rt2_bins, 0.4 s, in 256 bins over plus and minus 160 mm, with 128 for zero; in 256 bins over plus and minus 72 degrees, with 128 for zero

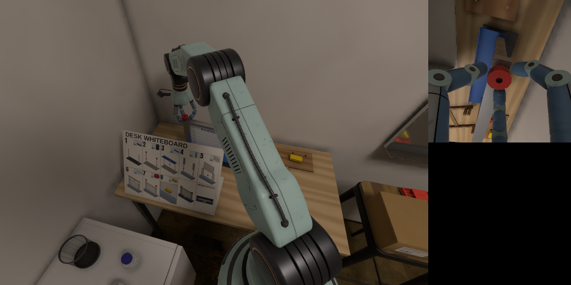R 618 -181 232, 0 0 -100, 26 -97 0, 37, tips 0 -26 146, 23 13 147, -23 13 147. Base. Camera 28 158 805, 50 -44 -75, -66 -75 0

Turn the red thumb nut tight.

0 128 128 128 128 128 213 189 128 128 128 128 128 128 128 128 128 128 128 128
